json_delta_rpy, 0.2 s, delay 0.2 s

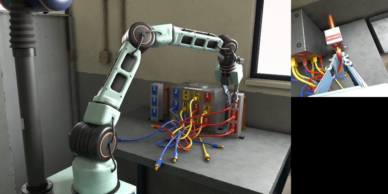R 658 -209 179, 45 -1 -89, -1 -100 0, 14. Base. Camera -515 -555 474, 81 55 -23, 56 -83 0

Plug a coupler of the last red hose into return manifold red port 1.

{"arm": {"position": {"x": 7.4, "y": -0.4, "z": 0.0}, "grip": 0.00}, "base": {"forward": -0.3, "left": 0.0, "turn_left": 0.0}}
